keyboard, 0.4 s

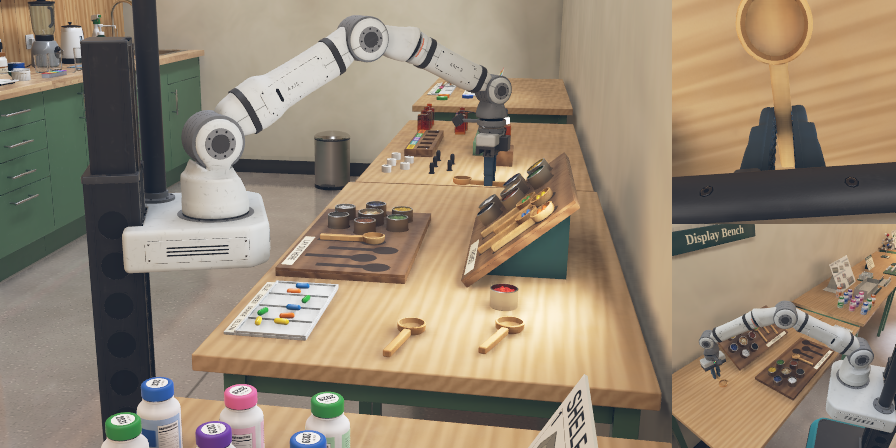R 376 469 2143, 0 100 0, 40 0 91, 12. Base. Camera 541, 0 26 97, 100 1 0

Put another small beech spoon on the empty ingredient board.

> a59 r18 s69 e27 x4
